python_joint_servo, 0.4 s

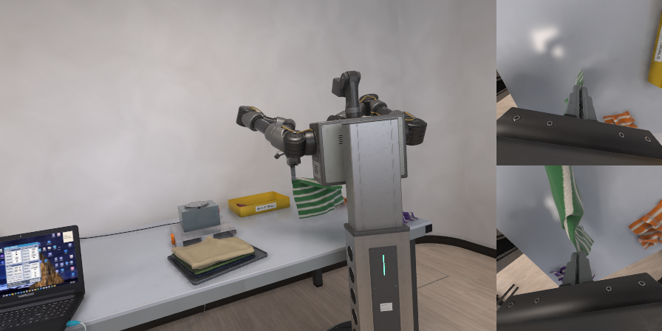R joints 115 -1 -101 121 -67 15 123, 362 -2 255, 0 0 -100, 100 0 0, 2. L joints 122 37 -114 143 -68 13 103, 363 240 261, -1 0 -100, 100 1 -1, 3. Torso joints 760. Base. Camera -1228 448 545, 99 2 -12, 1 -99 -11
right.servo_j([2.001, -0.023, -1.771, 2.108, -1.171, 0.267, 2.139])
right.gripper.move(0.002)
left.servo_j([2.128, 0.645, -1.987, 2.489, -1.182, 0.221, 1.800])
left.gripper.move(0.003)
torso.move(0.760)
base.move(0.000, 0.000, 0.000)

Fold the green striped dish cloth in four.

right.servo_j([1.937, -0.065, -1.824, 2.088, -1.154, 0.187, 2.143])
right.gripper.move(0.000)
left.servo_j([2.128, 0.683, -2.000, 2.502, -1.199, 0.204, 1.761])
left.gripper.move(0.005)
